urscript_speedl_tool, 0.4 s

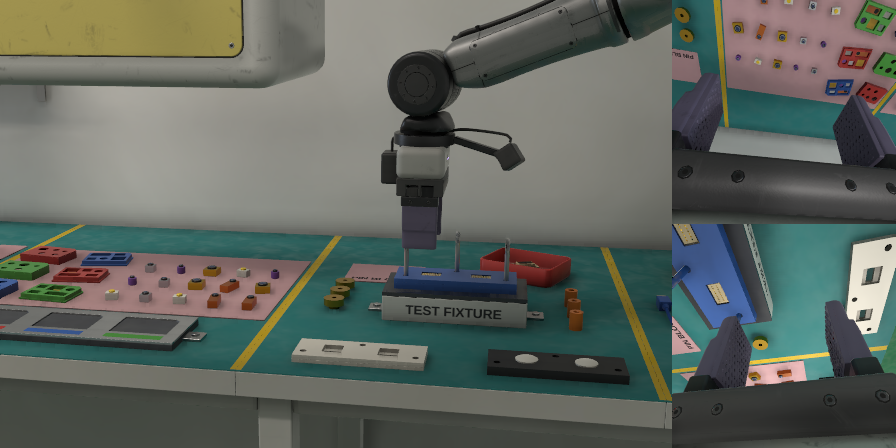R 101 247 1046, 0 100 0, -18 0 -98, 63. L -195 74 1160, 0 100 0, -98 0 18, 94. Base. Camera 369, 0 22 97, 100 0 0

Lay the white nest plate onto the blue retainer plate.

speedl(in_tool([-0.089, 0.170, 0.110, 0.00, 0.00, 0.00]), a=5) # right
rq_move(84) # right
speedl(in_tool([0.000, 0.000, 0.000, 0.00, 0.00, 0.00]), a=5) # left
rq_move(0) # left
set_base([0.000, 0.000, 0.000])
